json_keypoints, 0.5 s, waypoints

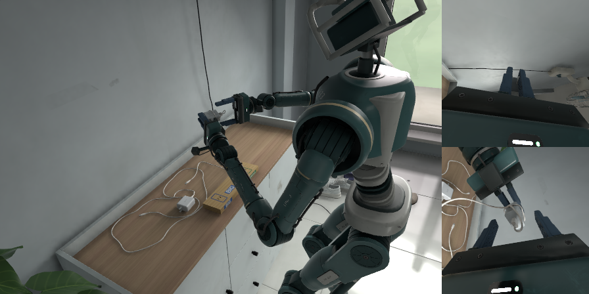R 525 -22 310, 54 84 -2, -2 4 100, 78. L 572 34 311, 81 -49 31, -26 18 95, 13. Base. Camera -104 895 809, 49 -71 -50, -84 -53 -8
{"right": {"points": [459.8, -122.6, 311.6, 526.2, -23.7, 260.6, 524.1, -20.2, 358.4]}, "left": {"points": [474.3, 93.7, 273.6, 567.3, 37.2, 327.0, 575.9, 31.4, 295.3]}, "base": [0.0, 0.0, 0.000]}

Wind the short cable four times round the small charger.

{"right": {"points": [460.1, -122.9, 311.0, 562.6, -46.8, 288.6, 488.4, 2.2, 329.6]}, "left": {"points": [485.5, 110.6, 274.4, 580.3, 53.0, 321.4, 585.5, 49.5, 302.4]}}
